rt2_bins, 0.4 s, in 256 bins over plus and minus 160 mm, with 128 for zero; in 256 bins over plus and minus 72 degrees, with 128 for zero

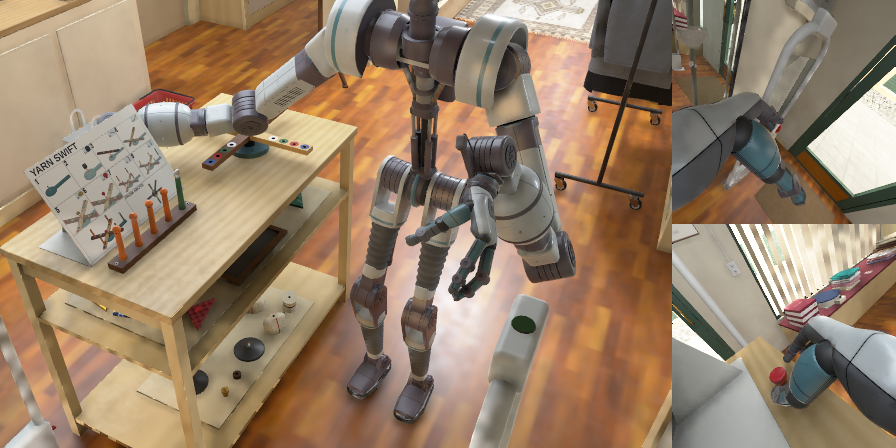R 535 -868 33, 61 57 -55, 69 -72 3, 32, tips 21 22 153, 22 94 154, 9 54 92. L 620 341 383, 70 -44 -57, -47 -87 10, 119, tips 21 14 152, 30 -130 154, 6 -130 154. Base. Camera 1511 678 1182, -67 -42 -61, -54 84 1

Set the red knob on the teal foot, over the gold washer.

0 135 134 123 128 128 128 186 128 128 128 128 128 128 128 128 128 128 128 128 128 128 128 0 128 128 128 128 128 128 128 128 128 128 128 128
